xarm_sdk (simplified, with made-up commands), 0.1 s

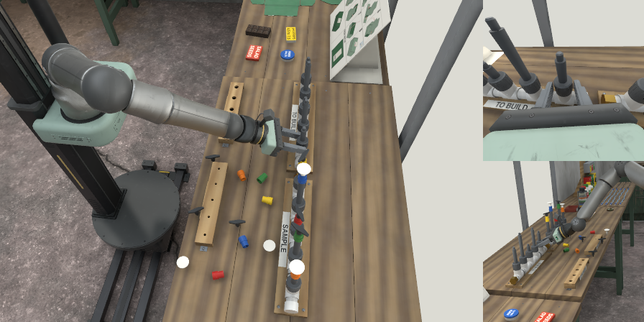R 723 -49 83, 89 17 -42, 18 -98 0, 41. Camera 700 -746 959, -13 57 -81, 99 15 -5
arm.set_servo_cartesian([723.3, -49.0, 82.6, 179.5, -65.0, 11.0])
arm.set_gripper_position(314)

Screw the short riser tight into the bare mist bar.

arm.set_servo_cartesian([724.6, -49.7, 82.6, 179.5, -65.0, 11.0])
arm.set_gripper_position(198)
